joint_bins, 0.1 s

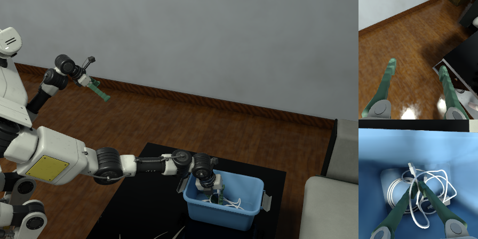R joints 93 0 17 36 14 -62 101, 893 -374 43, 39 2 -92, 72 -63 29, 3. L joints 52 2 5 130 3 -99 -8, 651 349 248, 65 7 -76, 2 -100 -7, 124. Torso joints 156. Camera 144 -1433 1317, 39 73 -56, 89 -46 2

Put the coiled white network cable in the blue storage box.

128 128 128 128 128 128 128 86 128 128 128 128 128 128 128 255 128
